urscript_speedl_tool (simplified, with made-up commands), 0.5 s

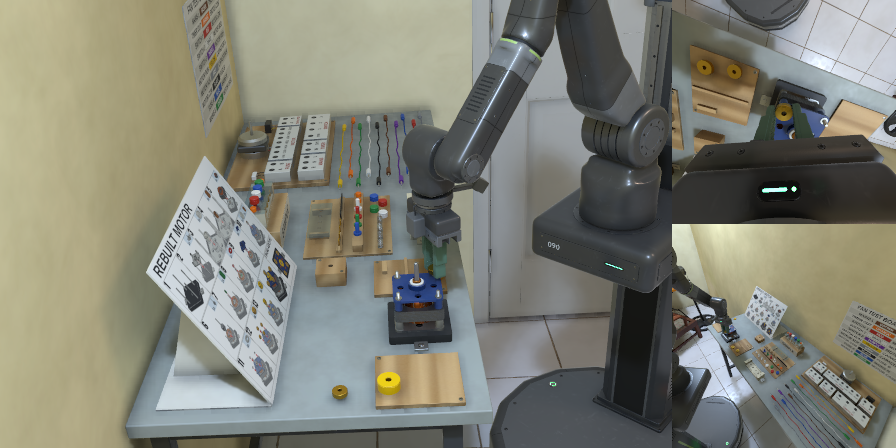R 111 726 1158, 0 100 0, 38 0 -92, 24. Base. Camera 826, -4 47 88, 100 9 0

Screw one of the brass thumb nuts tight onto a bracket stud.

speedl(in_tool([0.000, 0.000, 0.001, 0.00, 0.00, 1.41]), a=5)
rq_move(233)
set_base([0.000, 0.000, 0.000])
